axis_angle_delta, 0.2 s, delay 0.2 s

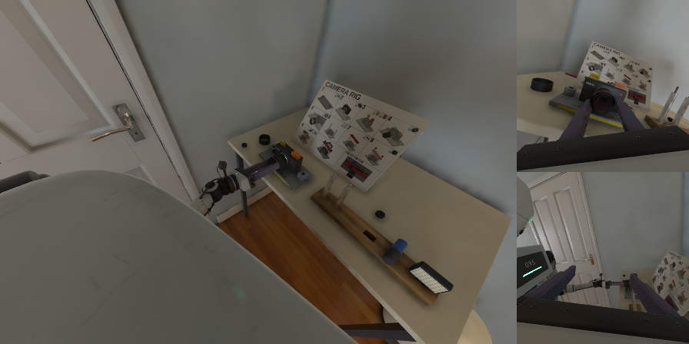R 435 -165 1195, 2 100 -7, 94 -5 -34, 128. L 559 313 854, 94 -33 0, -29 -83 47, 56. Base. Head 38 48. Camera 132 49 1360, 53 41 -74, 62 -79 0

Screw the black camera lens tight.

right position: 0.0 0.0 0.0
left position: 0.0 0.0 0.1; rotation: 0.94 -0.34 0.00 53.5; gripper: 5.3
base: 0.0 0.0 0.0
